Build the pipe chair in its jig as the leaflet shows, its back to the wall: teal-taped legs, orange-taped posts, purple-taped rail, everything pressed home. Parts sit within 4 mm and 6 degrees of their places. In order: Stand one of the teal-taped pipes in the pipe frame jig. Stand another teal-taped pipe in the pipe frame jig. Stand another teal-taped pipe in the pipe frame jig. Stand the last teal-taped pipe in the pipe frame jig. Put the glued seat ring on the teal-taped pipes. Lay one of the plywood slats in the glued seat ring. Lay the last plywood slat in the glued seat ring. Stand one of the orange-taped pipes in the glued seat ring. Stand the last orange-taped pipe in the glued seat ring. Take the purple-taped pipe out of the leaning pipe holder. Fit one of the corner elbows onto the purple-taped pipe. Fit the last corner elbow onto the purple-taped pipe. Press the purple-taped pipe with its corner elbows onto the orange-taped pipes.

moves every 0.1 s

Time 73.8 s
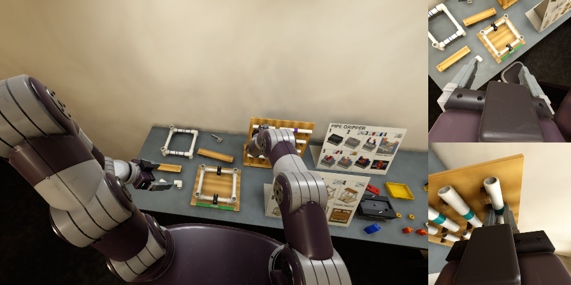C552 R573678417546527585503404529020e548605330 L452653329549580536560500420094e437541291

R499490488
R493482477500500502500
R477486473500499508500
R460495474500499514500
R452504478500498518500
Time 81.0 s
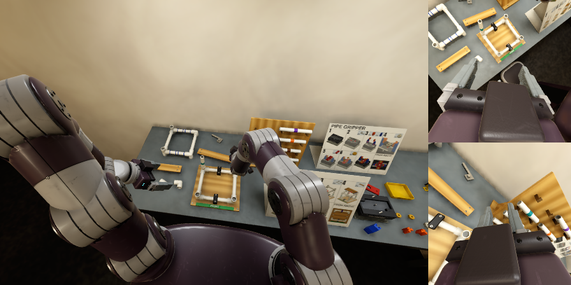C552 R537689395516547587559425530036e533597322 L452653329549580536560500420094e437541291

R537472509500504480500
R537472509500504480500
R537471509500504480500
R537471508499504480500
R537471508499504480500
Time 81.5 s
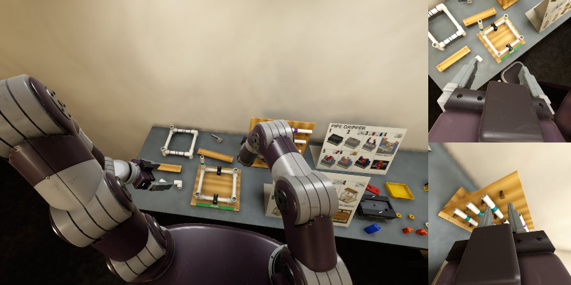C552 R556674400536539584531409529036e539589322 L452653329549580536560500420094e437541291

R537472508500503481500
R536475509500503481500
R533484508500503482500
R523507507500501488500
R511531504500499495500
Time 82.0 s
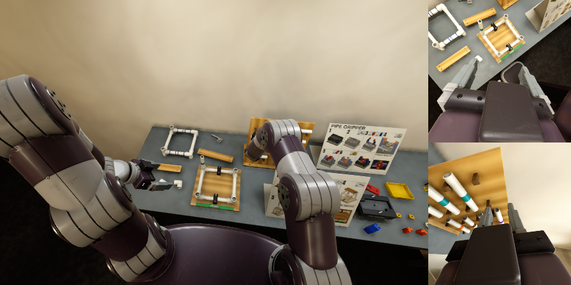C552 R571670404548528583505405529036e545590325 L452653329549580536560500420094e437541291

R504539502501498499500
R501536501
R501533500500498500500
R501530499
R501526499500498501500
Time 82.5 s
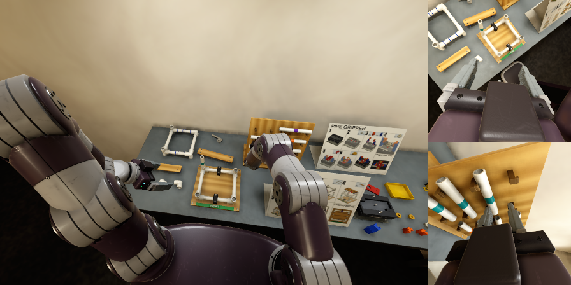C552 R572688405546528584504404529036e546608328 L452653329549580536560500420094e437541290

R501521499
R501512499
R500504499
hold
hold
hold
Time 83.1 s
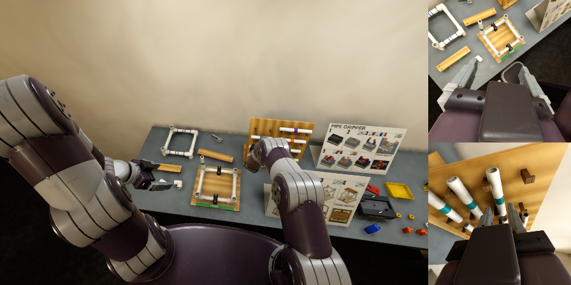C552 R572693405545528585504404529036e547614328 L452653329549580536560500420094e437541291

hold
hold
R501500507
R502502515500500499500
R503503516
R502502512
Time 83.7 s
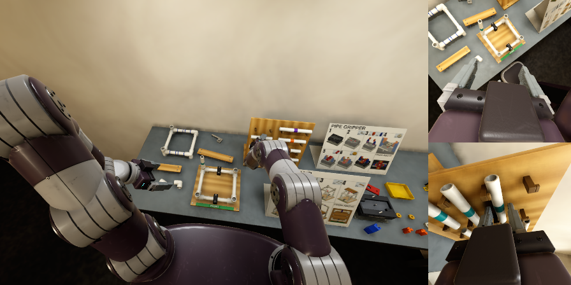C552 R572694411546527585503404529036e547617329 L452653329549580536560500420094e437541290

R501500505
R501499501
hold
hold
R500500499500500500464
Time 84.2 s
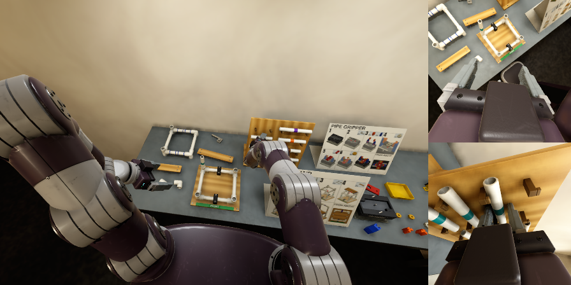C552 R573694412546527585503404529036e548618329 L452653329549580536560500420094e437541291

hold
hold
R501499499
hold
hold
R499490489
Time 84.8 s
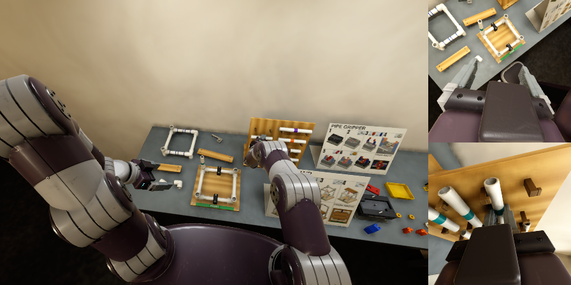C552 R572694412546528585503404529020e548618329 L452653329549580536560500420094e437541290

R495482480501500501500
R486482478504498507500
R477486482507496512500
R473491487507495515500
R471495490507495516500
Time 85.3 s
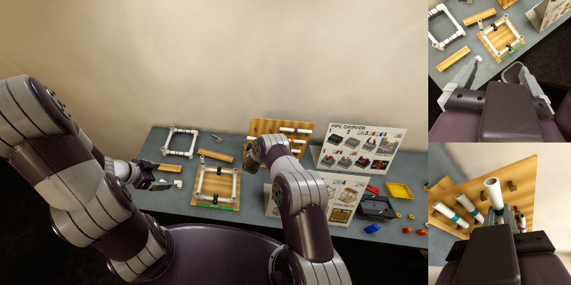C552 R562687403536527589519404522020e544607327 L452653329549580536560500420094e437541291

R470499490506494517500
R469501489505493517500
R468502488504493517500
R468502487504493518500
R467504485502493518500
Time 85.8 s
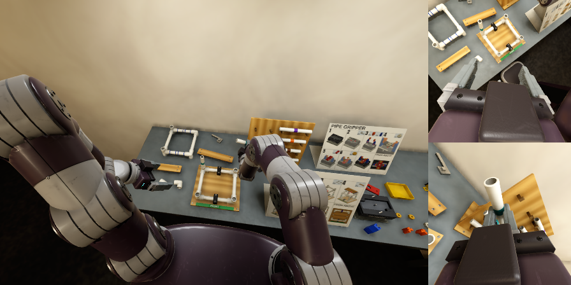C552 R546689397516528595546413518020e539606325 L452653329549580536560500420094e437541291

R467506484502493518500
R466508482501492518500
R465508481500492518500
R465509479499492517500e488504498
R465510478498492517500e488506498
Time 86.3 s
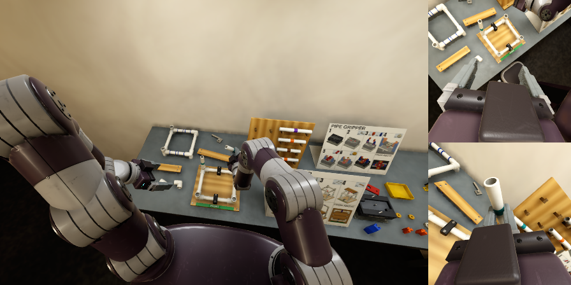C552 R527693387495530595568431525020e533608323 L452653329549580536560500420094e437541291

R464511477497492517500e488508496
R464512475496491517500e487509495
R464512473496491517500
R463512471495491517500
R463512470494491516500
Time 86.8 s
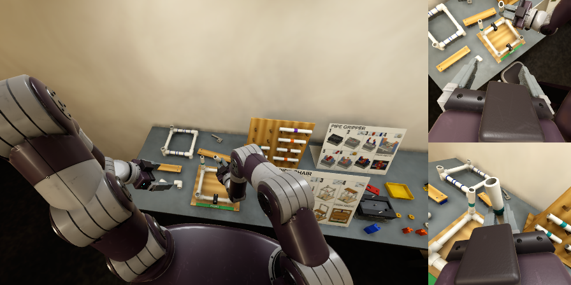C552 R508700374472532591580456540020e526612320 L452653329549580536560500420094e437541291

R463513468493490515500
R463513466492490515500
R463512464492490515500
R463513462491490514500
R463513460491489513500
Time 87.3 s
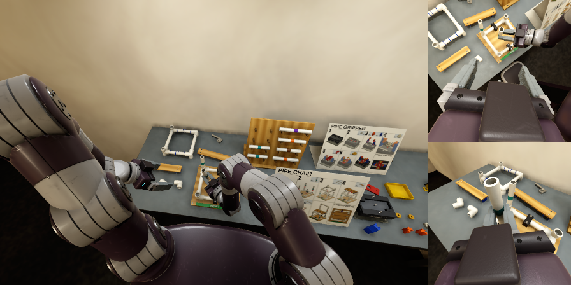C552 R488707356449534579580484558020e517618314 L452653329549580536560500420094e437541291

R465514461491489512500
R470518464492490510500
R482521476495494506500
R494522489498497502500
R500514497
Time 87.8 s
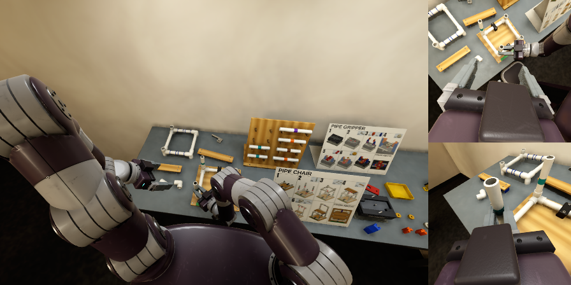C552 R478717344436534569573499568020e512628309 L452653329549580536560500420094e438541291

R501504499
hold
hold
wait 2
R501499499500500501500
hold
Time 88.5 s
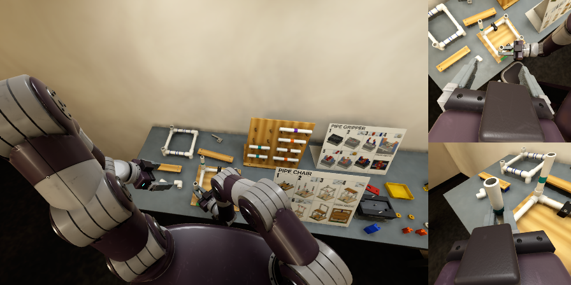C552 R478718344436534569573500568020e512629309 L452653329549580536560500420094e437541291

hold
hold
R501504499
R501508499501500501500
R501510499
R501512499
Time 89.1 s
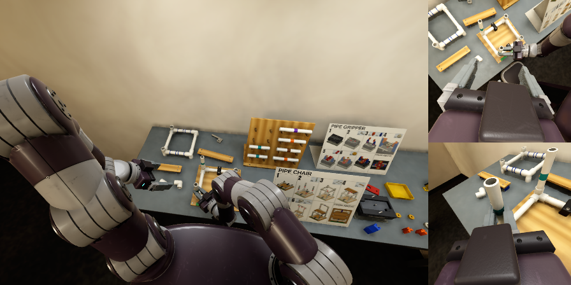C552 R478721344436533569573500568020e512633308 L452653329549580536560500420094e437541291

R501512499
R501512499
R501509499
R501507499
hold
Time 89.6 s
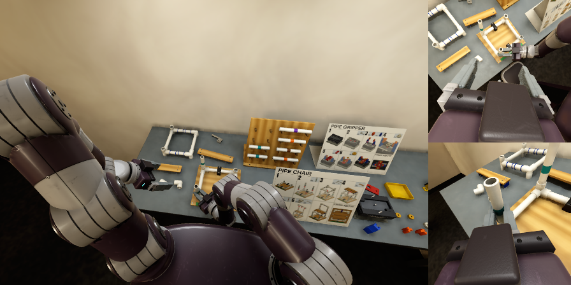C552 R478726345436532569573500568020e513638308 L452653329549580536560500420094e437541292

hold
hold
R501502499
R501499499
R501498499
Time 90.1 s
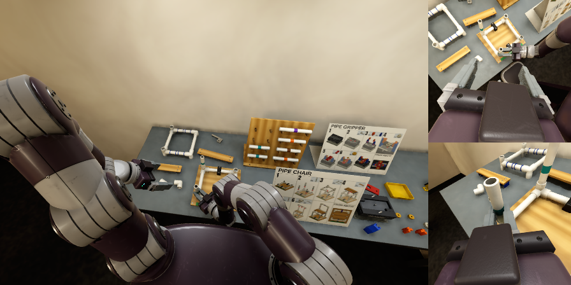C552 R478725344436532569573500568020e513638307 L452653329549580536560500420094e437541291

hold
R501498499499500500500
hold
R501498499499500500516
hold
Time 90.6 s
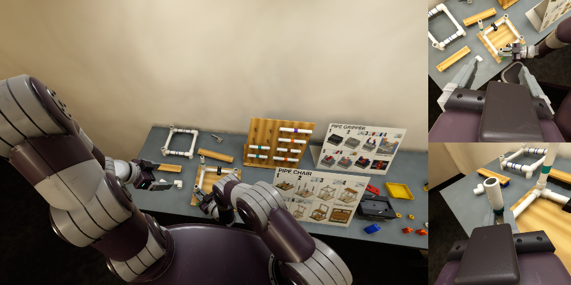C552 R478725344436532569573500568022e513638307 L452653329549580536560500420094e438541291

hold
hold
R502499498500500500500
R512497489501500499500
R524496482501501497500
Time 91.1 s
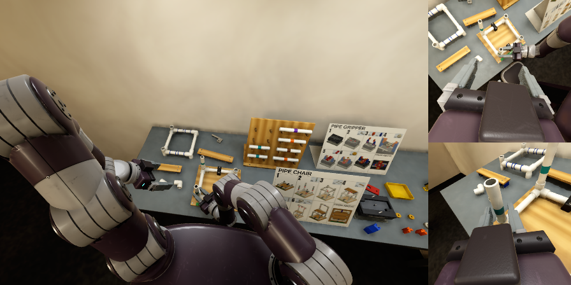C552 R480725343436533569573499568036e514637307 L452653329549580536560500420094e437541291

R536495488501503492500
R543495500503504486500
R544495509504505483500
R543495513503506482500
R541494516503506481500
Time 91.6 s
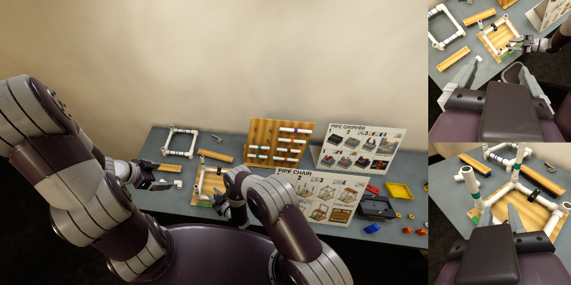C552 R500722343451544575575478562036e522630313 L452653329549580536560500420094e437541291

R539494518503506481500
R537494520503506481500
R536493522503506481500
R535493524503506481500
R534493526503506481500
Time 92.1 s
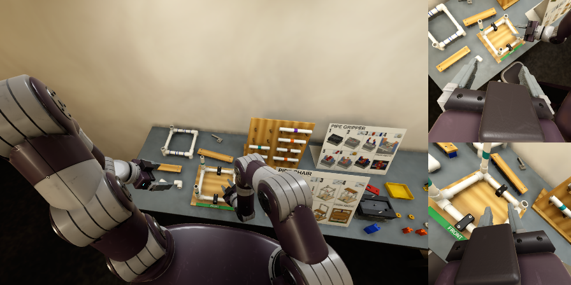C552 R519719354475553581568450553036e530621318 L452653329549580536560500420094e437541291

R533493527503507481500
R533492529503507481500
R532492530503506481500
R532492531503506481500
R533492531503506481500
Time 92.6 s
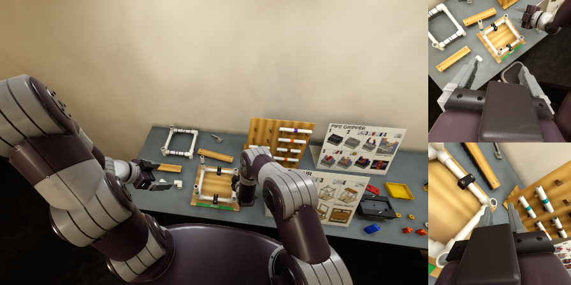C552 R536716370502552585552427544036e534617322 L452653329549580536560500420094e437541291

R534492531503506481500
R534492532504506481500
R534492532504507481500
R535491532503507481500
R537491531503506482500
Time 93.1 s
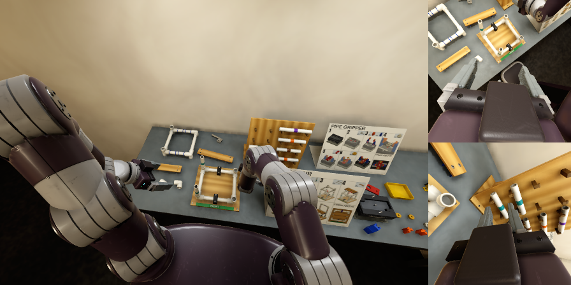C552 R551713385525544586531412536036e539620325 L452653329549580536560500420094e437541291

R539491529503506482500
R538492526503506482500
R532493520503505485500
R524494514502504489500
R514495507501502494500
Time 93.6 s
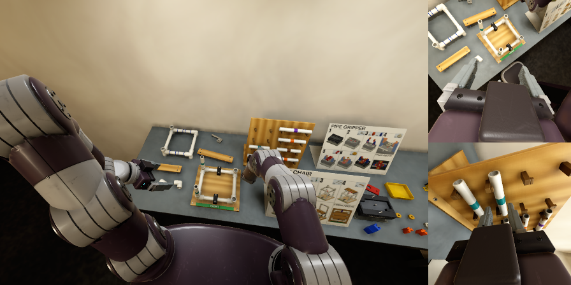C552 R570709400545529585505405530036e545627327 L452653329549580536560500420094e437541291

hold
R501498499501500499500
hold
hold
hold
hold
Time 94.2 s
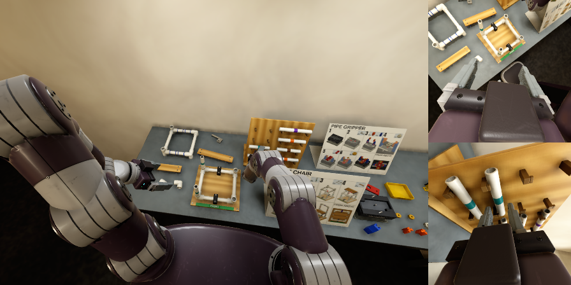C552 R571709400546527585503404529036e546628327 L452653329549580536560500420094e437541291

R501502507
R502504515
R503505516
R503503512
R502501506
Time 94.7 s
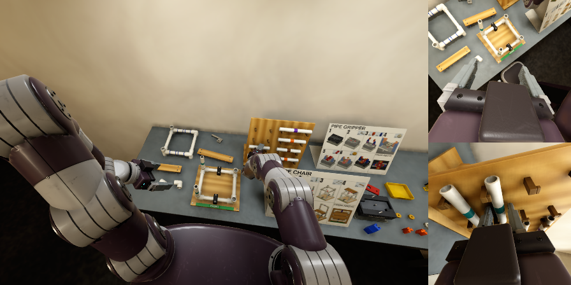C552 R572711407546527585503404529036e547633327 L452653329549580536560500420094e437541291

hold
hold
R500499499500500500464
hold
hold
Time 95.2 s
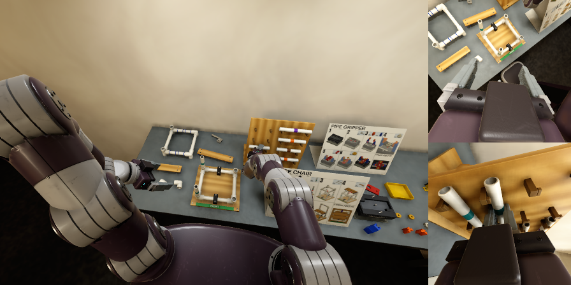C552 R572711407546527585503404529020e547633327 L452653329549580536560500420094e437541291

hold
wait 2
R499490489500500501500
R497481480501500502500
R491481478503498507500
R486484484506496512500
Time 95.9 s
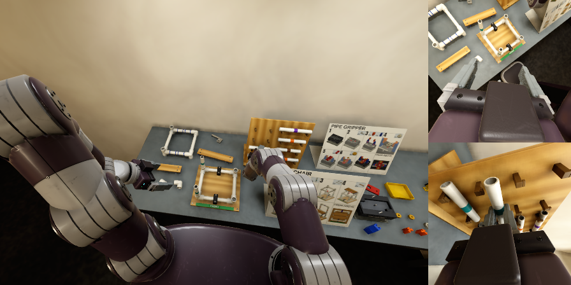C552 R570706401543528586507404528020e546624327 L452653329549580536560500420094e437541291

R484488489507495515500
R484492493507494516500
R484494495507494517500
R483495495506494518500
R483496494504494518500
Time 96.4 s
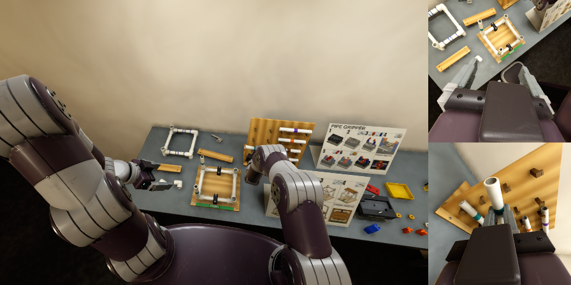C552 R561701397526528592533407518020e546619326 L452653329549580536560500420094e437541291

R483498493503494518500
R483498493503494518500e504497502
R483500493502494518500
R484502494501494518500
R485503494501495519500
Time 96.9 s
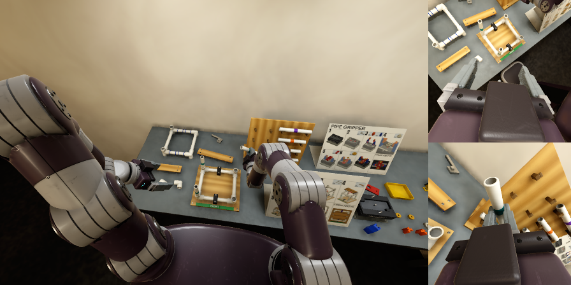C552 R552701395509529595557420519020e548617326 L452653329549580536560500420094e437541291

R485503493500495519500
R486504493499495518500
R487504493498495518500
R487505493497496518500
R487506492496496518500
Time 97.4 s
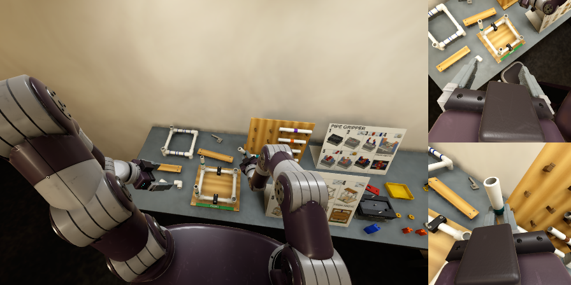C552 R544704391490531595580446526020e550618326 L452653329549580536560500420094e437541291

R488507492496496518500
R489507491495496518500
R489506491495497518500
R489506490494497518500
R489506489494497517500
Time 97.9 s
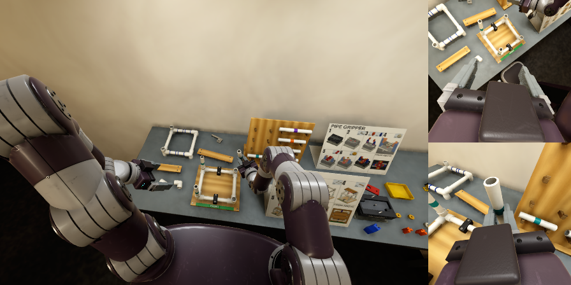C552 R538708388475533591591475534020e553621326 L452653329549580536560500420094e437541291

R489508487493497516500
R490511487494497515500
R494517491496498509500
R498521495
R500514498
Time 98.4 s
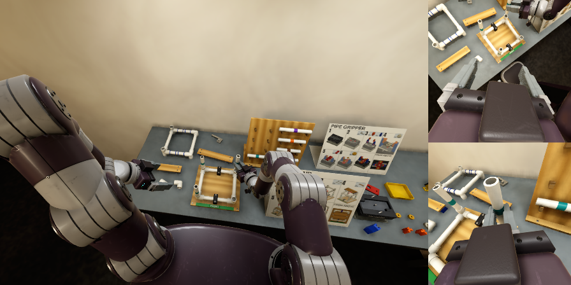C552 R533716383463534587592500539020e554628325 L452653329549580536560500420094e437541291

R501504499500500500500
R501499499
hold
hold
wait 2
R500505498501500500500
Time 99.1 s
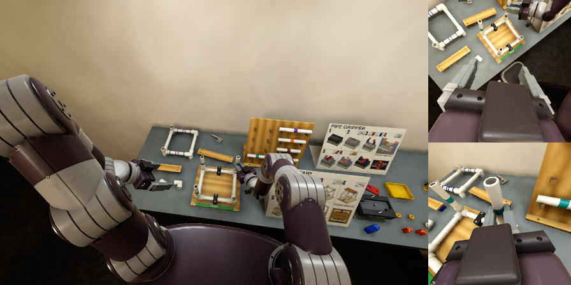C552 R533717383463534586592500539020e554629325 L452653329549580536560500420094e437541291

R499510498
R499512498
R500512499
R501512499
R501512499
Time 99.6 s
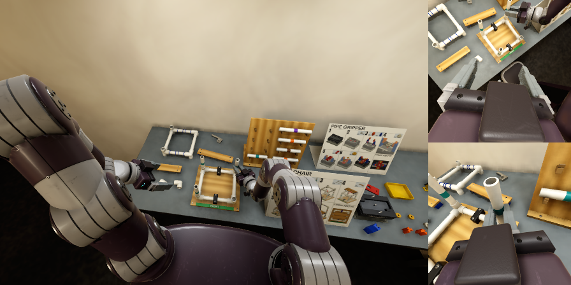C552 R533724382463534587592500539020e554636323 L452653329549580536560500420094e437541291

R500509499
R500507499
R500506499500500500500
hold
hold
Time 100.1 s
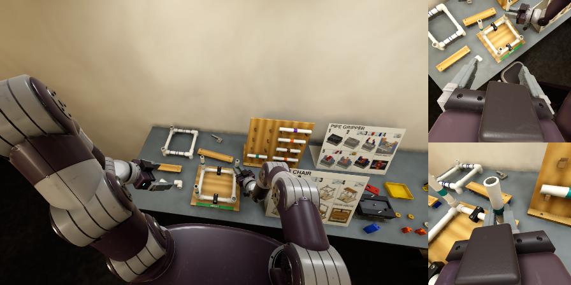C552 R533726383463533587592500539020e554639324 L452653330549579536560500420094e437542292

R500502499
R500499499
R500498499
hold
hold
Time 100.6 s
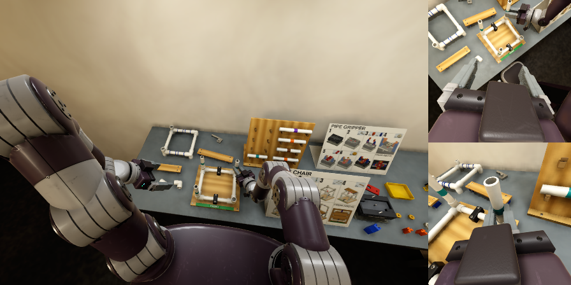C552 R533726382463533587592500539020e554638323 L452653329549580536560500420094e437541291

R500498499500500500516
hold
hold
hold
R502499497
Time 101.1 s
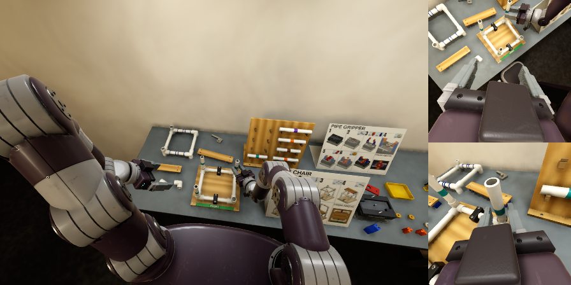C552 R533725382463533587592500539036e554638323 L452653329549580536560500420094e437541291

R508497486500500499500
R515496476500500497500
R523499480500499491500
R528503491501499485500
R526506501500500482500
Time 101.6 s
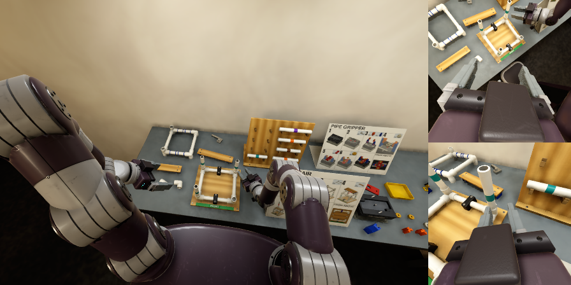C552 R543726375469538587591485540036e561635322 L452653329549580536560500420094e437541291

R521507507500500481500
R516507510500500480500
R512507510500501480500
R511505510500501481500
R511504510499501481500
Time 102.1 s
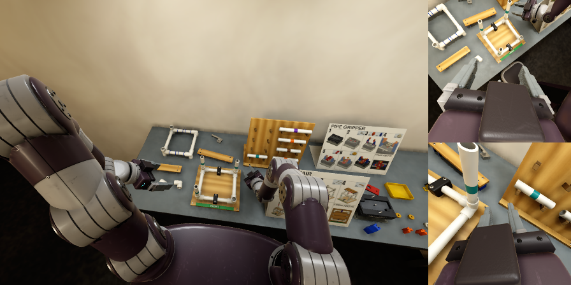C552 R551730381484547587580454539036e560634323 L452653329549580536560500420094e437541291

R512502511499501480500
R512500511500500480500
R514498510500500481500
R516497509500501481500
R516496508500501480500
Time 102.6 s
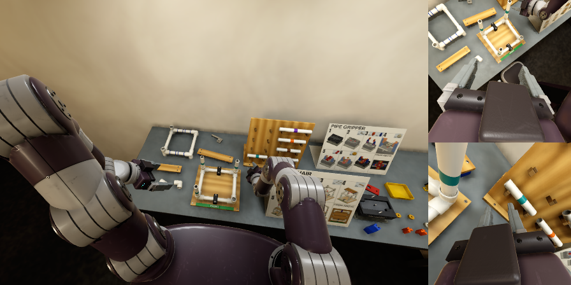C552 R558730387502550586558429540036e556633324 L452653329549580536560500420094e437541291

R517495507500500480500
R517493507500500481500
R517492508500501481500
R516493508500501480500
R515494507500501480500
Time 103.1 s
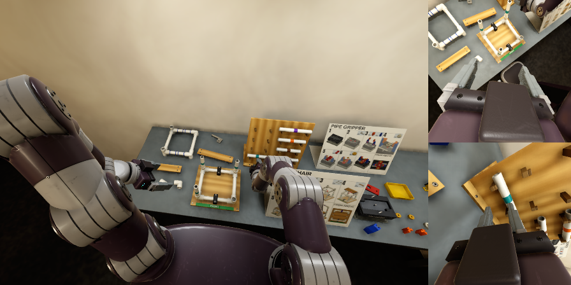C552 R567727391520547586529413540036e555632324 L452653329549580536560500420094e437541291

R512494508500501481500
R508494510500500482500
R505497508500500485500
R502498506501500489500
R501499502501500494500
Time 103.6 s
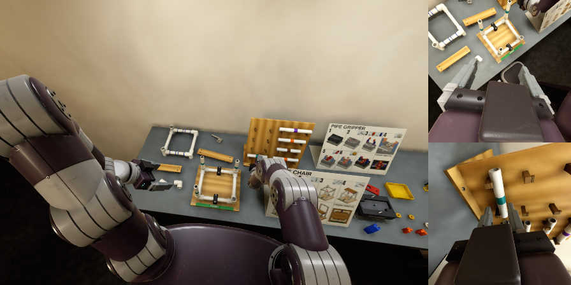C552 R570725395532540586505409540036e552636324 L452653329549580536560500420094e437541291

R500498500
R500498499500501500500
hold
hold
hold
hold
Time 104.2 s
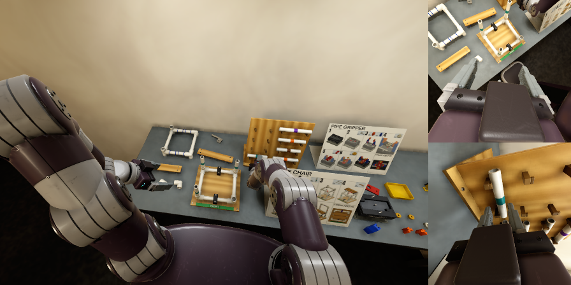C552 R570725395533540586505409540036e551636324 L452653329549580536560500420094e437541291

R502501507
R503503515
R503504516
R503503512
R502501506
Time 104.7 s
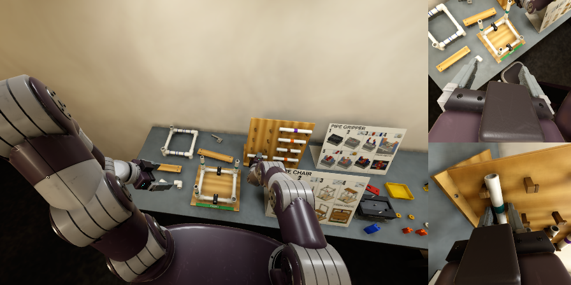C552 R571727402533540586505409540036e552641324 L452653329549580536560500420094e437541291

hold
R500499500
R500499500501500500464
hold
R500500499500500500500
